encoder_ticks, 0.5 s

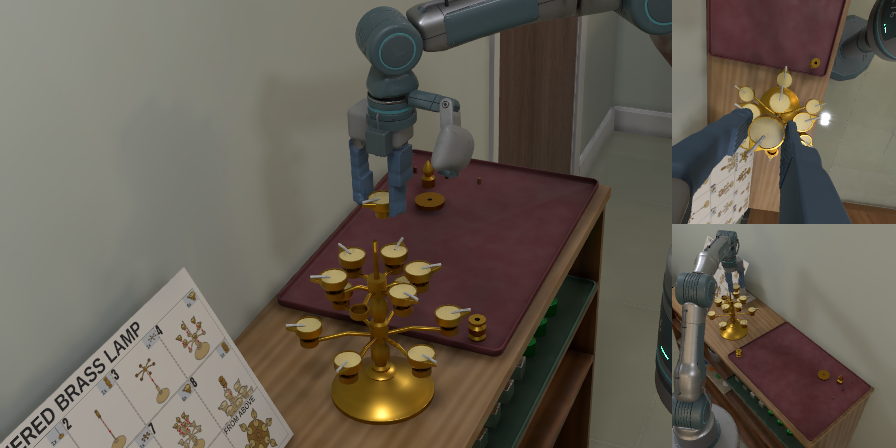R joints -20 29 69 0 81 -42, 608 209 1161, 1 0 -100, -89 46 -1, 40. Torso joints 165. Base. Camera 515 1593 1961, 11 -85 -51, -99 -9 -6
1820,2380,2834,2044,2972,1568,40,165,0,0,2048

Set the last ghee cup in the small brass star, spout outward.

1727,2511,2647,2044,3027,1323,1,165,0,0,2048
